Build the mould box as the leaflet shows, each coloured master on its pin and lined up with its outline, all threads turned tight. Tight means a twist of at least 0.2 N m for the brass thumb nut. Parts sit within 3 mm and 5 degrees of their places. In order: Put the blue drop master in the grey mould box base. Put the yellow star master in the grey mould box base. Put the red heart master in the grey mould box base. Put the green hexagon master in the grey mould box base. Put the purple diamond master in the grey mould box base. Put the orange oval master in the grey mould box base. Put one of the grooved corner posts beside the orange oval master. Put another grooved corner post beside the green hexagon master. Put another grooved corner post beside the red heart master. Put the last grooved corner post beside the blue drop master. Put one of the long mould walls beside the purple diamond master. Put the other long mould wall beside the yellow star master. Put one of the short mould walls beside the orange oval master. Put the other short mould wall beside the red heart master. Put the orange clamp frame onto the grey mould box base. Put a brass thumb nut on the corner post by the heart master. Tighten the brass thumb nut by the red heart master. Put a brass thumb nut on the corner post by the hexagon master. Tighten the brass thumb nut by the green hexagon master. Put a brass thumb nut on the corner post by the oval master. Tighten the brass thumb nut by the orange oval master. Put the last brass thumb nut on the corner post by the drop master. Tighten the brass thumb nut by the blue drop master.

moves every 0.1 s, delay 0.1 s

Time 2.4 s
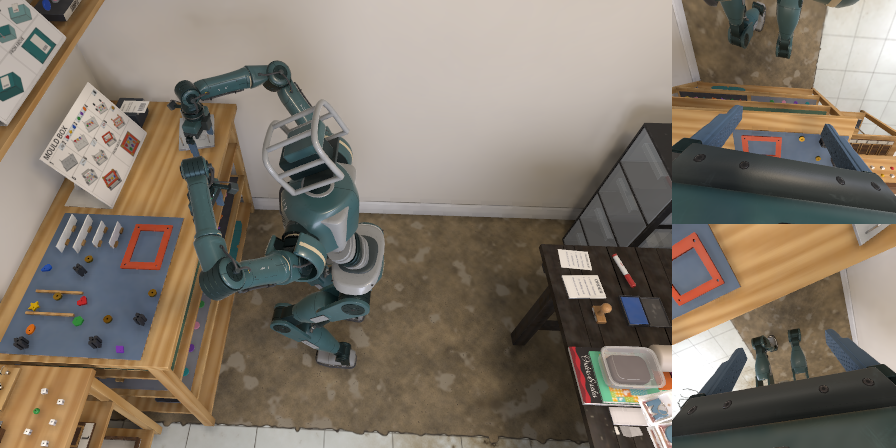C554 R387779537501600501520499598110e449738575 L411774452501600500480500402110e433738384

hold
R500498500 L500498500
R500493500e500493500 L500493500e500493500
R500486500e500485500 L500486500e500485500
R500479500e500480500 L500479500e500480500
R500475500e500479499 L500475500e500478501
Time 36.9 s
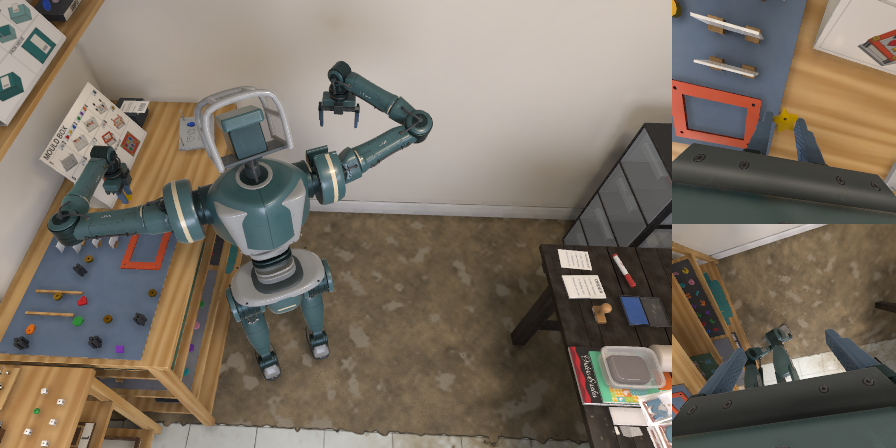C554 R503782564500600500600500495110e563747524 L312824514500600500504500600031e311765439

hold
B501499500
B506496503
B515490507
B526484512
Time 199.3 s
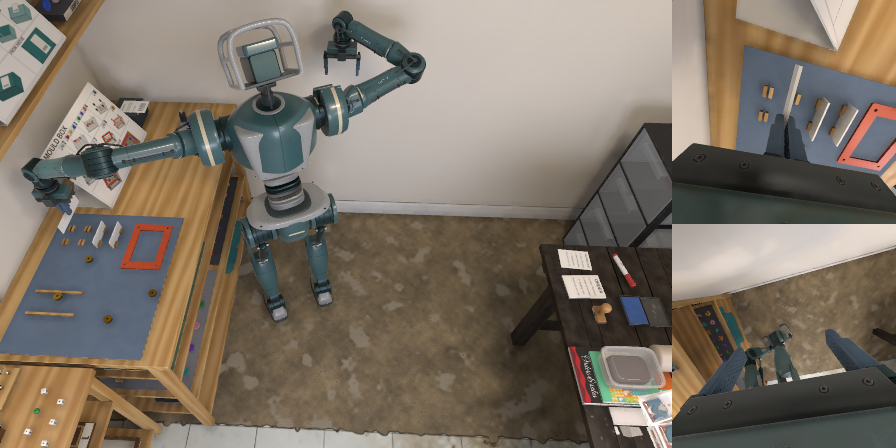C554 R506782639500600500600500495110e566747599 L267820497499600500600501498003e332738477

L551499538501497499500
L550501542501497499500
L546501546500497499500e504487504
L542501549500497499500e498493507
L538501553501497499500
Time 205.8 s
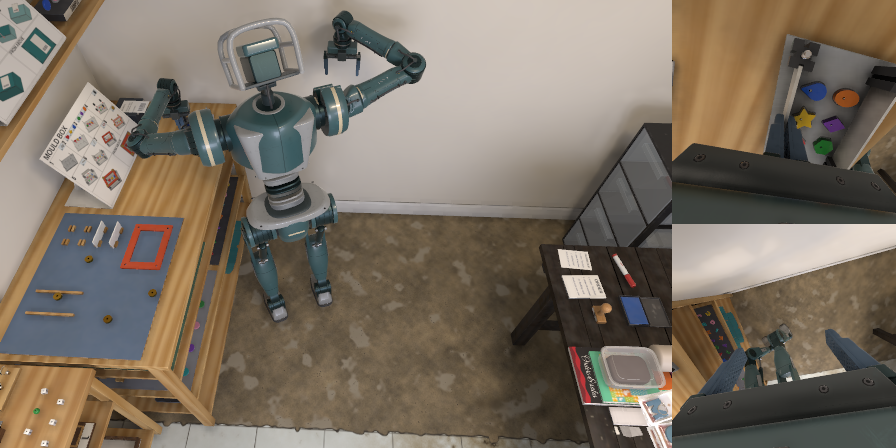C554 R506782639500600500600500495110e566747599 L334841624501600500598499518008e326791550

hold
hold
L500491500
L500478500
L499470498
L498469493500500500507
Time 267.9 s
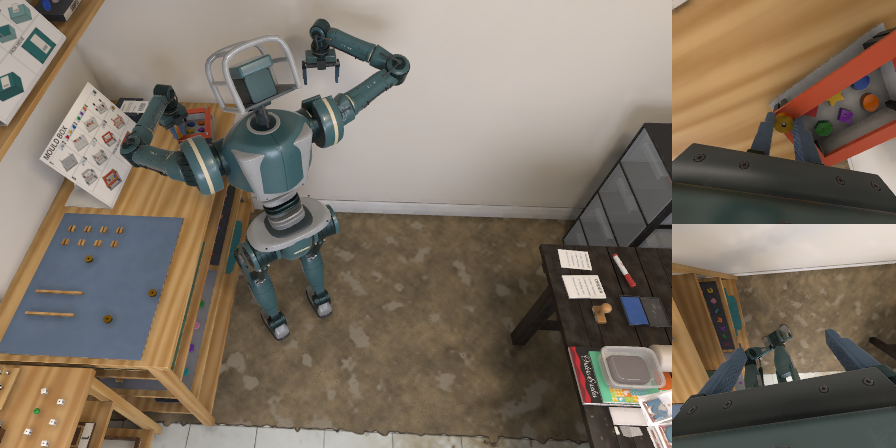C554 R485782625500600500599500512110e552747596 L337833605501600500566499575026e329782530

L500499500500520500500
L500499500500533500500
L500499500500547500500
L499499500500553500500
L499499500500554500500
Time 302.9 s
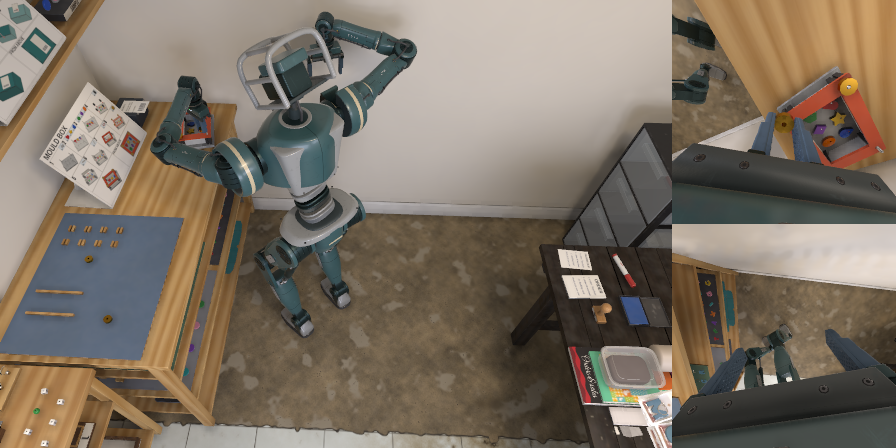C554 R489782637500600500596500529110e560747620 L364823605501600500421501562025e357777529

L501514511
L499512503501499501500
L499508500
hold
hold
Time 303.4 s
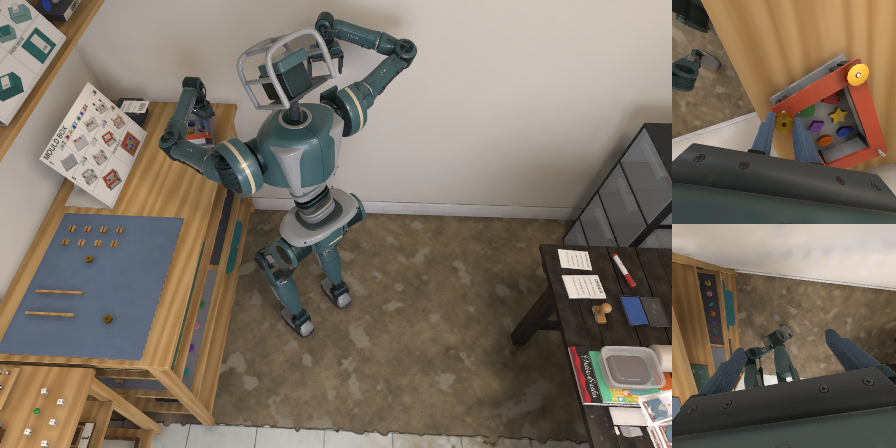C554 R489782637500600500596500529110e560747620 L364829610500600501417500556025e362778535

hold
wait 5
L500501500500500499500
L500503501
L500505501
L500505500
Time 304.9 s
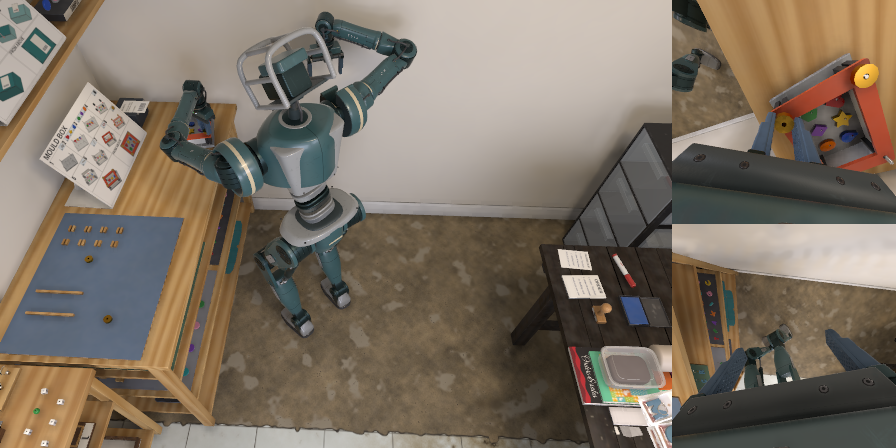C554 R489782637500600500596500529110e560747620 L364832610501600501417501556025e363780535

L500505500
L500504500
hold
hold
L500500500
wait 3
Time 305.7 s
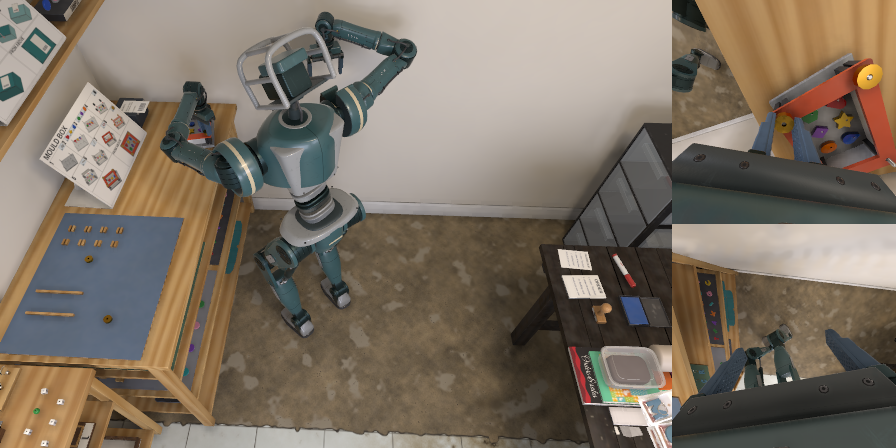C554 R489782637500600500596500529110e560747620 L364833610501600501417500556024e363780535

L500501500500522500508
L500502500500544500500
L499502500500551500500
L499502500500552500500
L499502500500553500500
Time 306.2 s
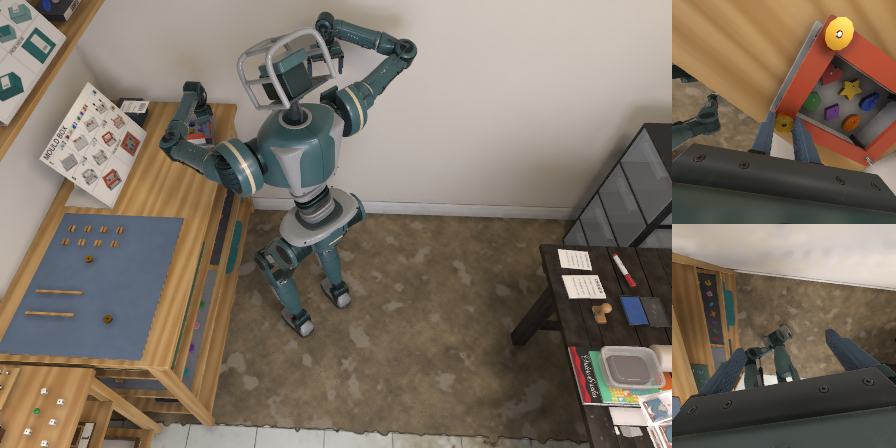C554 R489782637500600500596500529110e560747620 L364834610501600500466500594025e362779535

L499502500500553500500
L499502500501552500500
L499502501501552500500
L499502501500552500500
L499502501500552500500
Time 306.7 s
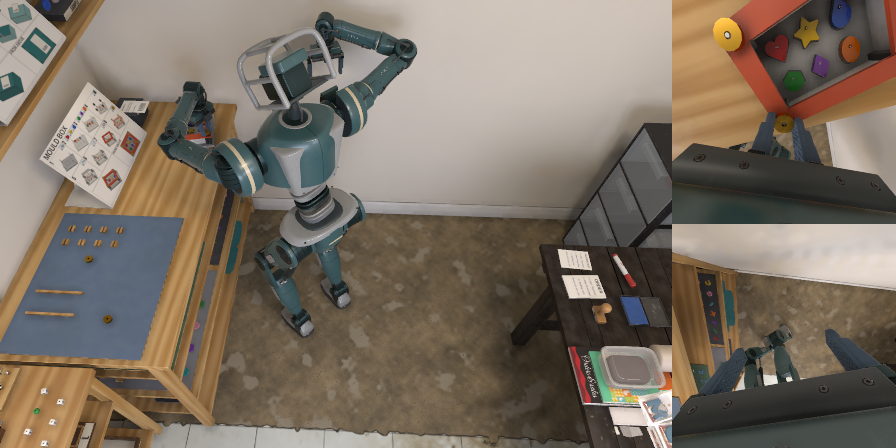C554 R489782637500600500596500529110e560747620 L365834610501600500561499579025e361777535

L499502501501553500500
L499502501501553500500
L499502501501553500500
L499501501501552500500
L499501501501552500500
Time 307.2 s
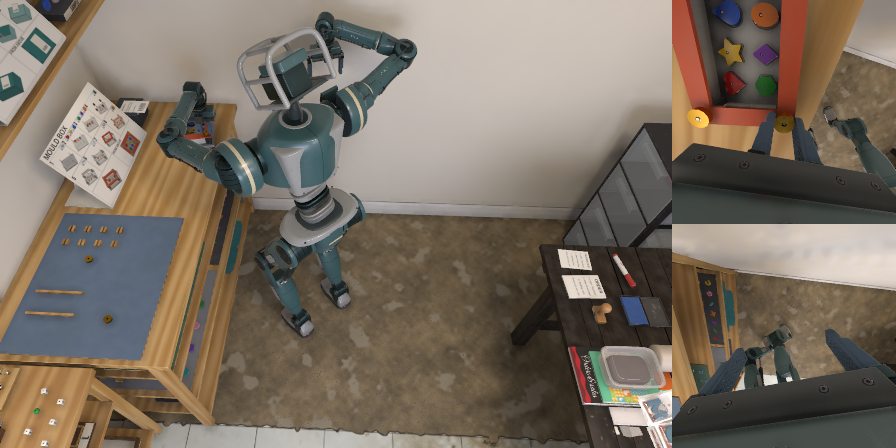C554 R489782637500600500596500529110e560747620 L364834610501600500600499491025e361775535

L499501501500553500500
L500501501500553500500
L500501501501552500500
L500501501501552500500
L500501501501553500500
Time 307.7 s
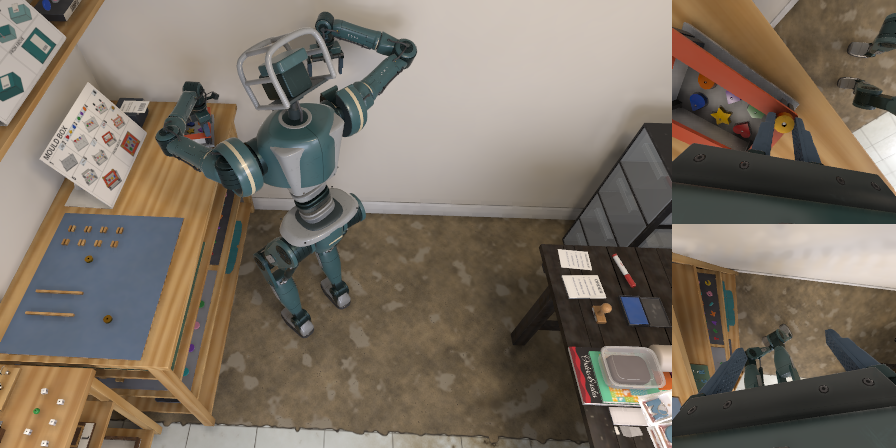C554 R489782637500600500596500529110e560747620 L364834610502600500547500412025e361773535

L500501501500553500500
L500501501500552500500
L500501501501552500500
L500501501501553500500
L500501500501553500500
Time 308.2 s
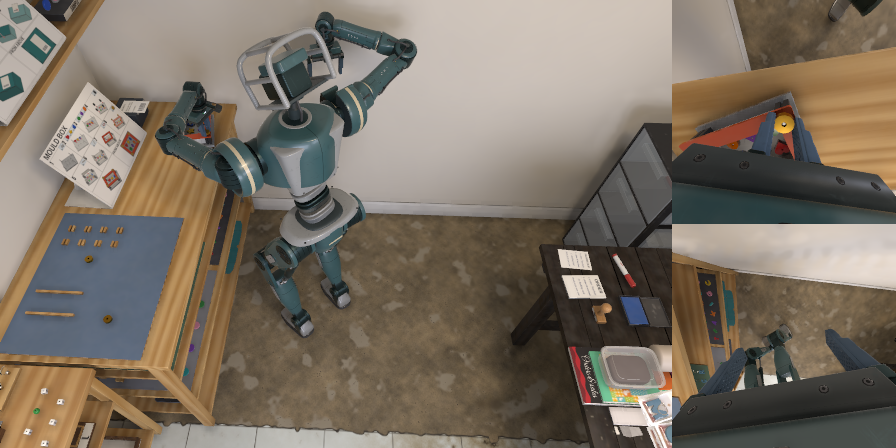C554 R489782637500600500596500529110e560747620 L364834610501600500451501413025e361772535

L500501500500552500500
L499501500500552500500
L499501500500549500510
L499501500500529500506
L500501500500505500500
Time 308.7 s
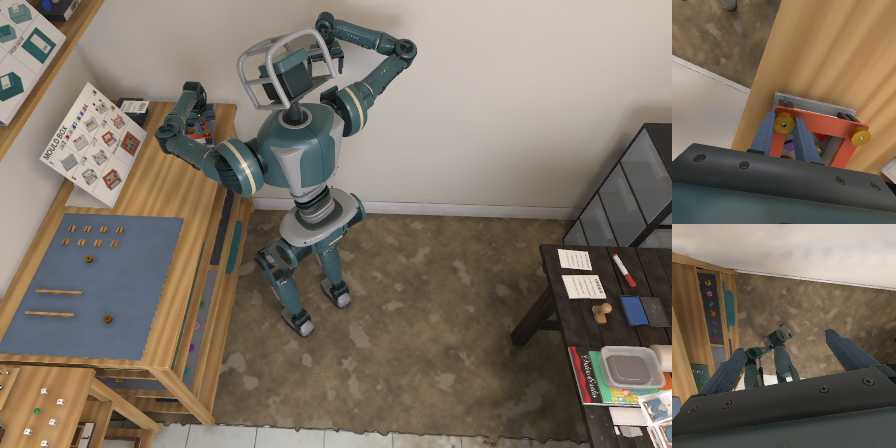C554 R489782637500600500596500529110e560747620 L364834610501600500401501488031e361771535

L501500500500477500500
L500499500500456500500
L500500500500447500500
L500500500500446500500
L500500500500446500500
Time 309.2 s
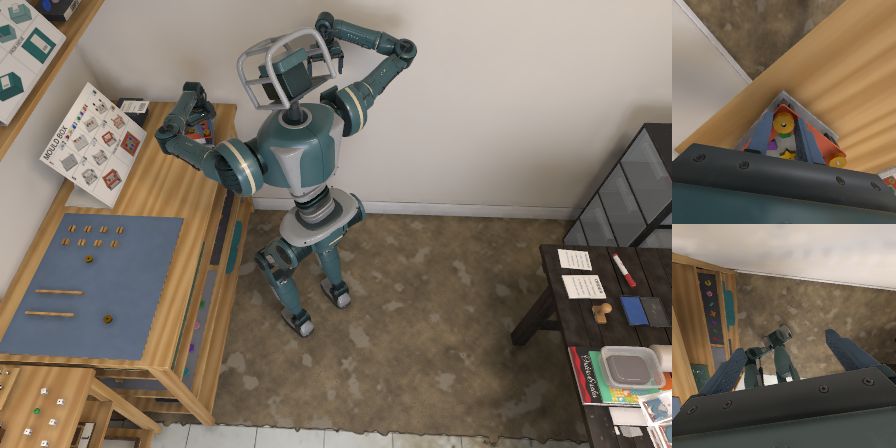C554 R489782637500600500596500529110e560747620 L364834610501600500427501431031e360771535

L500500500500445500500
L500500500500445500500
L500500500500446500500
L500500500500446500500
L501500500500445500500
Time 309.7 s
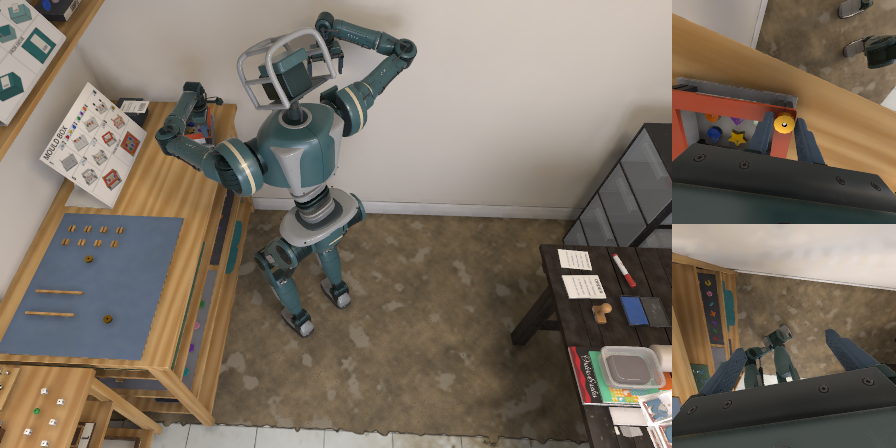C554 R489782637500600500596500529110e560747620 L364834610501600501522500402031e361772535

L501500500500445499500
L500501500500446499500
L499501500500446500500
L500500500499446500500e502506500
L500499500499446500500
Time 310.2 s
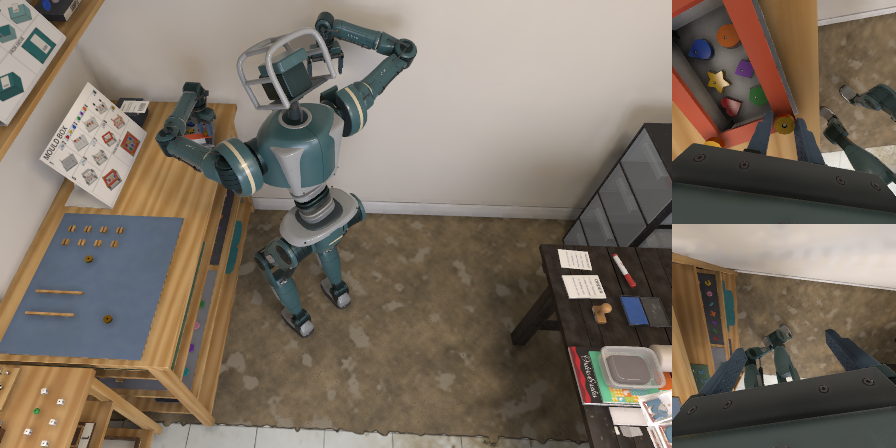C554 R489782637500600500596500529110e560747620 L364834610501600501595499470031e361774535

L500500500500445500500
L500500500500445500500
L500500500500446500500
L500500500499446500500
L500500500499446500500
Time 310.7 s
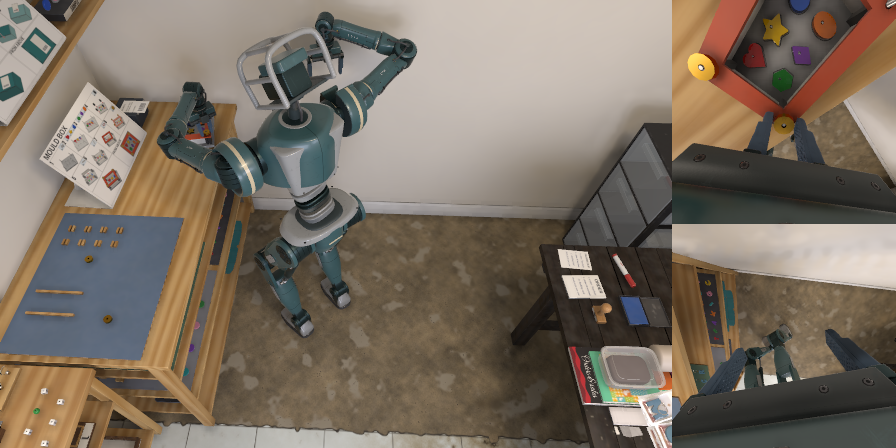C554 R489782637500600500596500529110e560747620 L364834610501600501574498567031e361776535

L501500500500446500500
L500501500500446500500
L499501500499445500500
L500500500499445500500
L501500499500446500500
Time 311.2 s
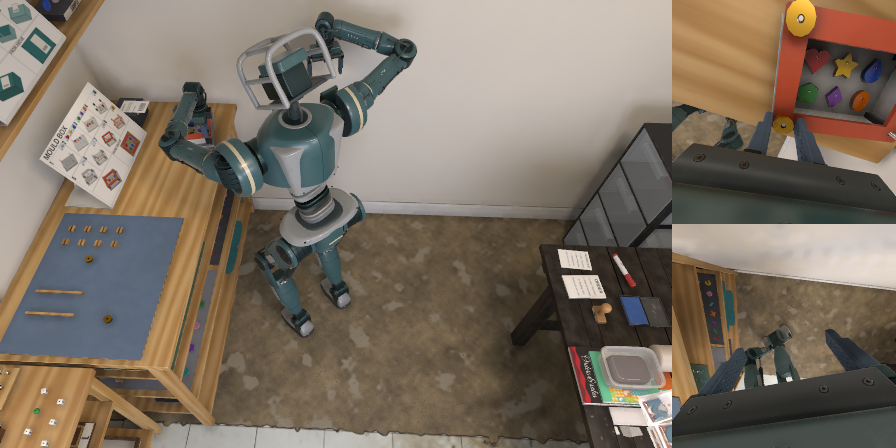C554 R489782637500600500596500529110e560747620 L364834610502600500480500598031e362778535

L501500500500446500500
L500500500499445500500
L500500500499449500500
L500500500500469500500
L500500500500490500500
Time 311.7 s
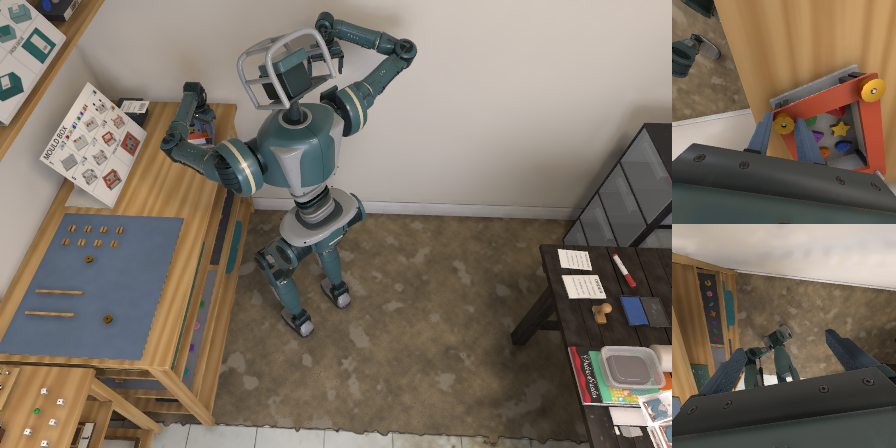C554 R489782637500600500596500529110e560747620 L364834610501600500408501539031e363780535

hold
L500500500500500500500
hold
L500500500500500500492
L500500500500501500500
L500500500500506500500
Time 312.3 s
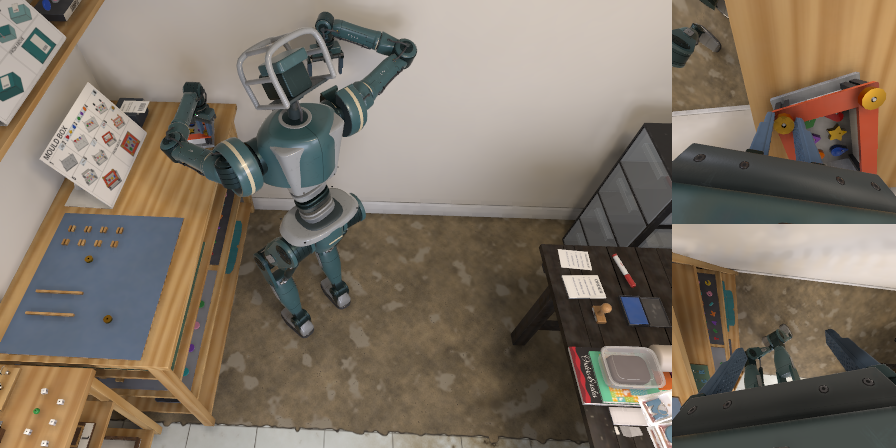C554 R489782637500600500596500529110e560747620 L364834610501600500407501536026e363781535

L500500500500525500500
L500500500500544500500
L500500500500553500496
L500500500501554500500
L500500500501554500500
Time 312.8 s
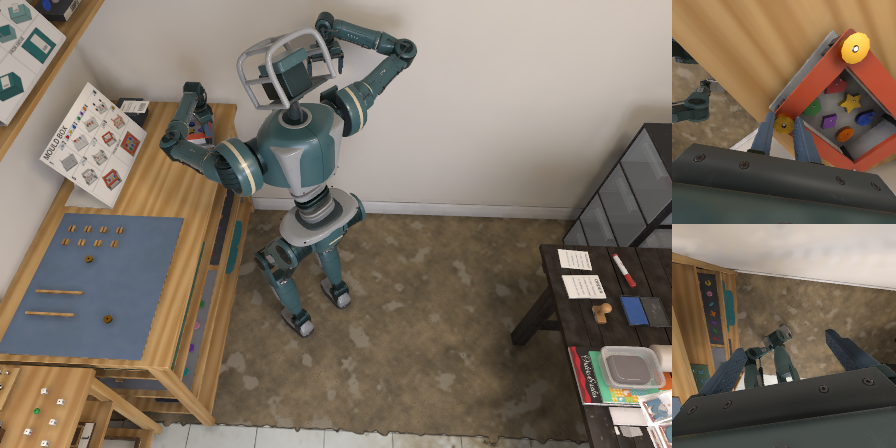C554 R489782637500600500596500529110e560747620 L364834610501600500449501586026e362779535

L500500500500555500500
L500500500500555500500
L500500500501554500500
L500500500501554500500
L500500500500555500500
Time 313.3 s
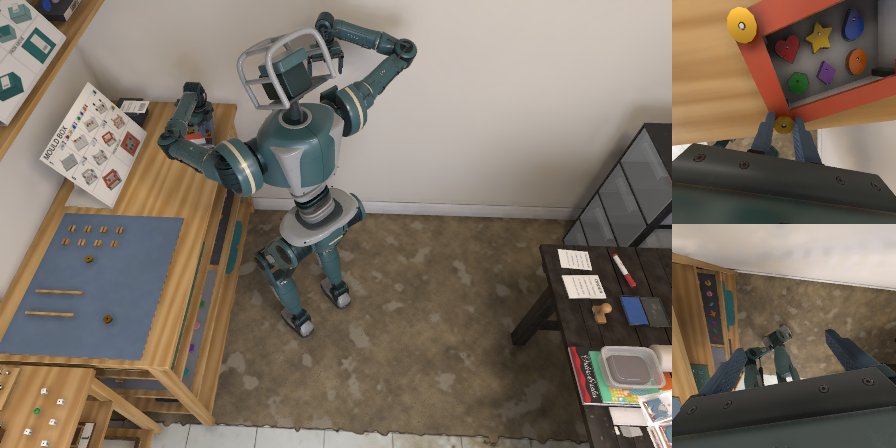C554 R489782637500600500596500529110e560747620 L364834610501600501548499588026e362777535

L500499500500555500500
L500499500501552500500
L500499500501539500500
L500499500500525500500
L500499500500519500500
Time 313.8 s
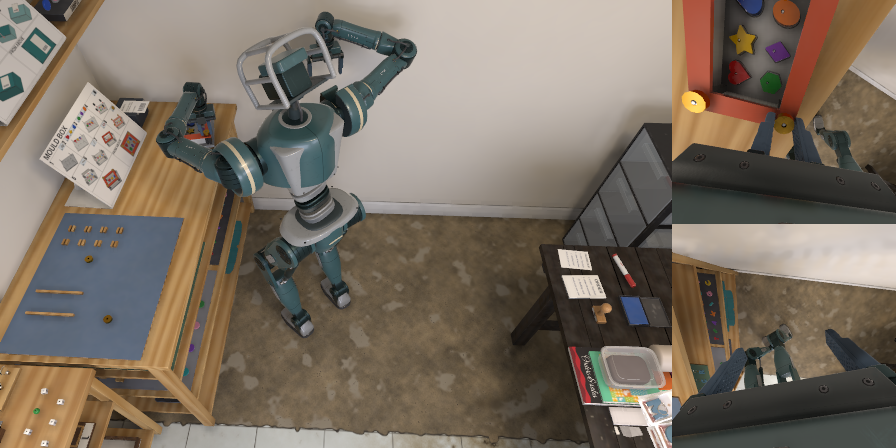C554 R489782637500600500596500529110e560747620 L364834610501600501598498518025e361775535

L500499500500518500500
L500499500500518500500
L500500501500520500500
L500500501500533500500
L500500501501547500500
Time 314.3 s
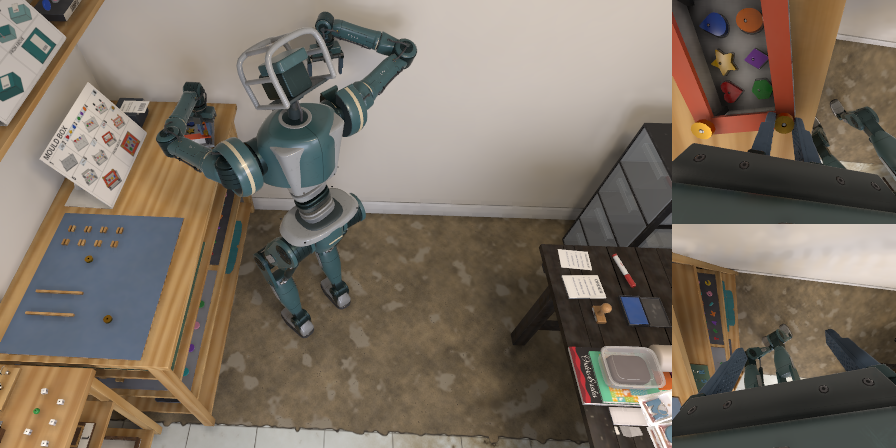C554 R489782637500600500596500529110e560747620 L364834610501600500598499479025e361774535

L500500501501553500500
L500499501500554500500
L500499501500555500500
L500499501501555500500
L500499501501554500500
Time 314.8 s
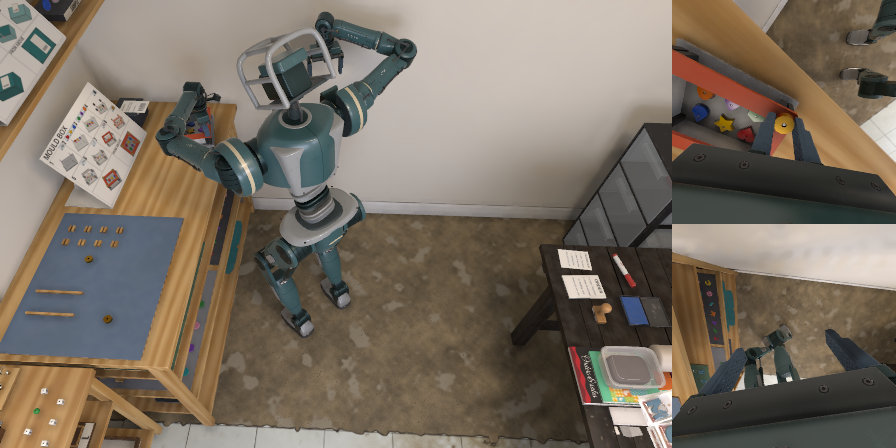C554 R489782637500600500596500529110e560747620 L364834610501600500534500406024e361773535

L500499500501554500500
L500499500500555500500
L500499500500555500500
L500499500501554500500
L500499500501554500500
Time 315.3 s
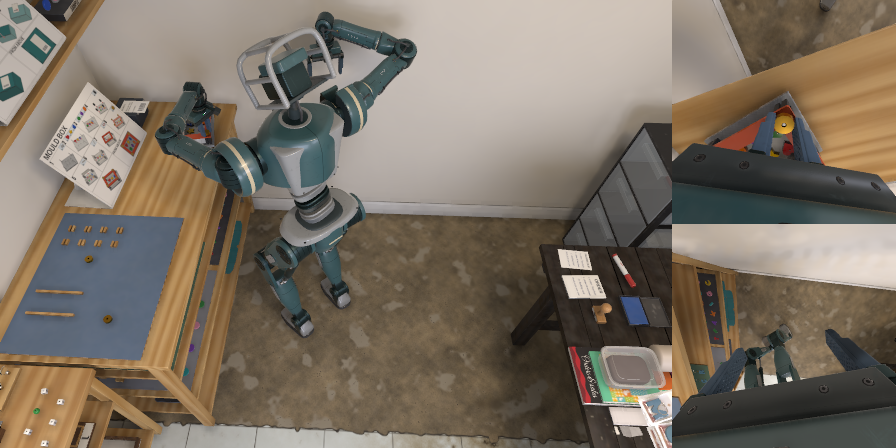C554 R489782637500600500596500529110e560747620 L364834610501600500436501423025e361772535

L500499500500555500500
L500499500500551500506
L499499500500530500500
L499500500500505500500
L500501500500477500500
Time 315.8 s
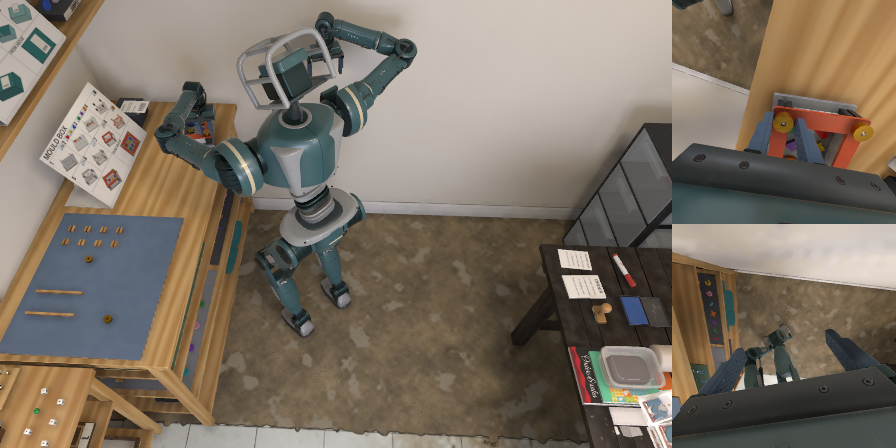C554 R489782637500600500596500529110e560747620 L364834610502600500401502490031e360771535

L501501500500456500500
L500500500500447500500
L500500500500445500500
L500500500499445500500
L500500500499446500500
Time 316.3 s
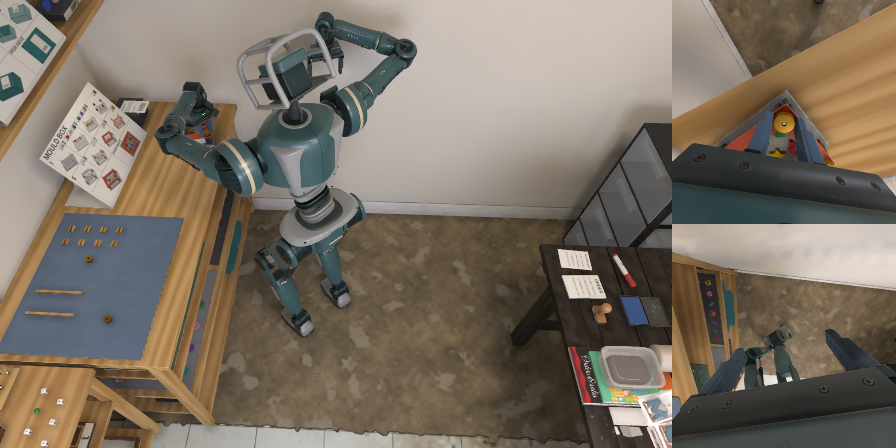C554 R489782637500600500596500529110e560747620 L364834610501600501443501418031e360771535

L500500500500446500500
L500500499500446500500
L500500499500446500500e500506498
L500500500500445500500
L500501500500445500500
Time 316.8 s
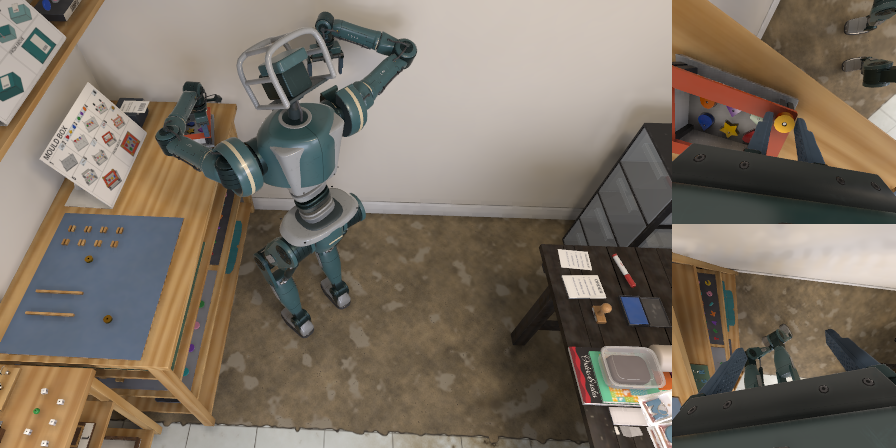C554 R489782637500600500596500529110e560747620 L364834610501600500542500409031e361773535

L500500501500446500500
L501500500500446500500
L501500500500446500500
L500500500500446500500
L500500500500445500500
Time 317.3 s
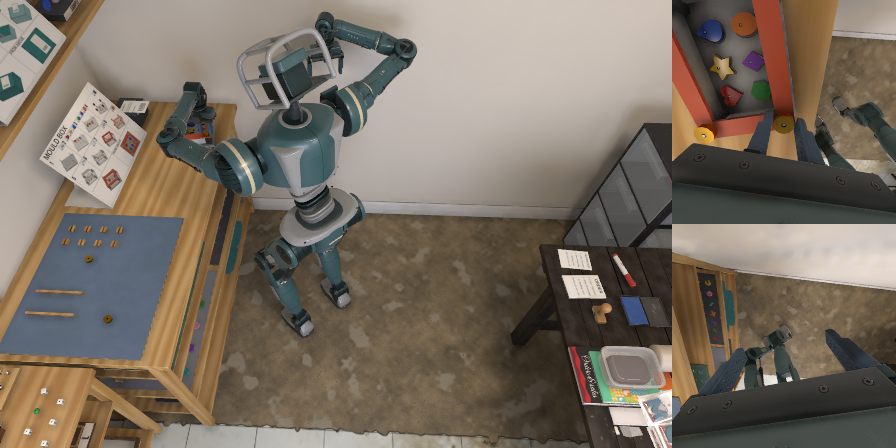C554 R489782637500600500596500529110e560747620 L364834610501600501599499490031e361775535

L500500500500445500500
L500500500499446500500
L500500500499446500500
L500500500500446500500
L500500500500445500500
